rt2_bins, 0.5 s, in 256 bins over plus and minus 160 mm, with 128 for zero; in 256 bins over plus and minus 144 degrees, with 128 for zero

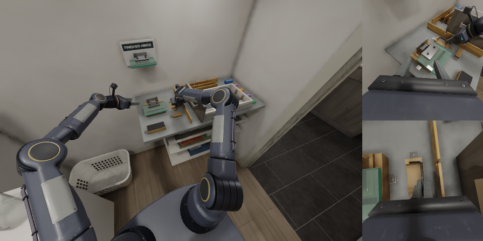R 707 -369 23, 53 -9 -84, -18 -98 0, 4. L 736 -73 152, 39 -74 -55, -88 -47 0, 60. Base. Head -29 48. Camera 44 -40 654, 58 -33 -74, -49 -87 0

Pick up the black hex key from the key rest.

0 129 137 161 117 124 135 255 128 128 128 128 128 128 117 128 128 128 128 128
